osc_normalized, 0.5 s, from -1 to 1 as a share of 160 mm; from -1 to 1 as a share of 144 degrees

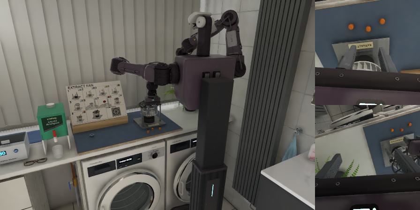R 375 -10 379, 0 0 -100, 0 100 0, 110. L 420 192 153, 1 0 -100, 3 100 0, 46. Base. Camera -973 553 739, 90 -26 -34, -28 -96 0

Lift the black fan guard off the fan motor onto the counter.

[0.003, 0.000, -0.001, 0.000, 0.000, 0.000, -1.00, 0.574, -0.026, 0.371, 0.000, 0.000, 0.000, 0.17, 0.000, 0.000, 0.000]
